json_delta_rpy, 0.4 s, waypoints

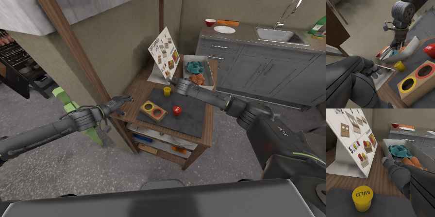R 653 -98 106, 34 44 -83, 81 -58 3, 25, tips 47 87 63, 23 120 82, 4 128 86, -15 121 82, -34 105 70. L 485 148 148, 40 -34 -85, -64 56 -53, 63, tips 12 -2 105, 18 -78 105, 4 -78 106, -11 -78 102, -23 -79 90. Base. Head -4 53. Camera 128 -4 595, 60 -4 -80, -7 -100 0

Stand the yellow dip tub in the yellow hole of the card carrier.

{"right": {"position": {"x": 18.0, "y": 0.7, "z": -0.6}, "rotation": {"roll": 2.8, "pitch": 0.0, "yaw": -5.6}, "index": {"index_x": 0.1, "index_y": -0.3, "index_z": 0.2}, "little": {"little_x": 0.0, "little_y": -0.1, "little_z": 0.3}}, "left": {"position": {"x": -0.5, "y": 0.1, "z": -0.2}, "rotation": {"roll": 0.2, "pitch": 0.7, "yaw": 0.1}, "thumb": {"thumb_x": 0.1, "thumb_y": 0.3, "thumb_z": 0.0}, "index": {"index_x": 0.0, "index_y": 0.1, "index_z": 0.0}, "ring": {"ring_x": 0.0, "ring_y": -0.1, "ring_z": 0.0}, "little": {"little_x": 0.1, "little_y": -0.1, "little_z": -0.2}}, "base": {"forward": 0.0, "left": -0.1, "turn_left": 0.0}, "head": {"pan": 0.1, "tilt": 0.0}}
